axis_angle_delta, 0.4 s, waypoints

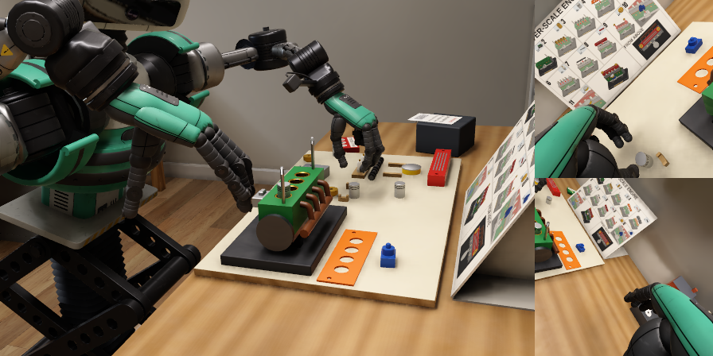R 459 -398 1028, 0 1 -100, 87 50 1, 96, tips 15 -12 123, 21 106 124, 4 106 125, -13 107 122, -28 104 102. L 507 175 886, -1 0 -100, -98 18 1, 29, tips 15 -25 124, 24 -69 125, 6 -69 125, -10 -40 66, -21 -39 59. Base. Camera 759 -907 1256, -35 87 -34, 93 36 -6

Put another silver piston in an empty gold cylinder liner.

right position: 0.0 0.0 0.0
left position: 0.0 0.0 -4.2; rotation: -0.77 -0.63 -0.08 0.1; gripper: 3.0; thumb: 0.0 0.0 0.0; index: -0.1 0.0 0.0; middle: 0.0 0.0 0.0; ring: 0.0 0.0 0.0; little: 0.0 0.0 0.0
base: 0.0 0.0 0.0
